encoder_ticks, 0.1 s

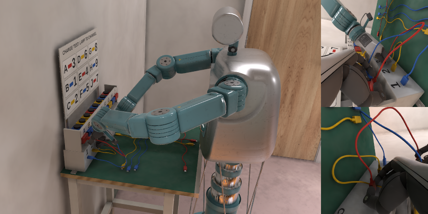R joints 88 -5 -123 55 66 -9 -15, 609 110 52, 64 2 -77, -6 100 -2, 4, tips 21 34 106, 18 59 107, 7 46 63. L joints 91 53 -102 89 116 -30 -87, 591 219 144, 57 -2 -82, 4 100 0, 9, tips 18 -30 106, 18 -65 108, 6 -43 74. Torso joints 318. Base. Camera 155 1277 847, 13 -89 -43, -98 -17 5
3044,1989,645,2669,2794,1948,1879,4,21,34,106,18,59,107,7,46,63,3086,2648,892,3055,3367,1710,1058,9,18,-30,106,18,-65,108,6,-43,74,318,0,0,2048

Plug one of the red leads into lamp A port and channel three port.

3049,1983,629,2661,2820,1957,1869,0,20,52,96,22,43,98,7,45,63,3082,2653,890,3064,3360,1720,1059,9,18,-30,106,19,-64,107,6,-44,73,317,0,0,2048
